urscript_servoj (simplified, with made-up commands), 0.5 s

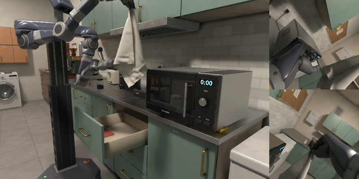R joints -33 102 -16 28 -11 -63 29, 698 170 1506, 55 17 -82, 81 13 57, 0, tips 13 43 125, 22 50 126, 4 51 127, -13 47 121, -27 49 109. L joints -87 17 81 111 -82 -36 149, 549 229 1242, 99 -9 9, -9 -100 0, 36, tips 15 -21 125, 21 -72 125, 4 -72 126, -13 -73 121, -28 -75 109. Torso joints 743. Camera 1411 -347 1271, -78 59 -19, 60 80 0
right: servoj([-0.5758, 1.7833, -0.2793, 0.4862, -0.1997, -1.0939, 0.5131])
right: rq_move(255)
right: set_thumb([0.013, 0.043, 0.125])
right: set_index([0.022, 0.050, 0.126])
right: set_middle([0.004, 0.051, 0.127])
right: set_ring([-0.013, 0.047, 0.121])
right: set_little([-0.027, 0.049, 0.109])
left: servoj([-1.5266, 0.2926, 1.4083, 1.9428, -1.4249, -0.6311, 2.5963])
left: rq_move(159)
left: set_thumb([0.015, -0.021, 0.125])
left: set_index([0.021, -0.072, 0.125])
left: set_middle([0.004, -0.072, 0.126])
left: set_ring([-0.013, -0.073, 0.121])
left: set_little([-0.028, -0.075, 0.109])
set_torso([0.743])

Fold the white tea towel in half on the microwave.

right: servoj([-0.5801, 1.7858, -0.2817, 0.4746, -0.2031, -1.0871, 0.5192])
right: set_thumb([0.018, 0.065, 0.115])
right: set_index([0.020, 0.039, 0.121])
right: set_middle([0.005, 0.042, 0.123])
right: set_ring([-0.012, 0.048, 0.122])
left: servoj([-1.5418, 0.2799, 1.4183, 1.9457, -1.4215, -0.6385, 2.6030])
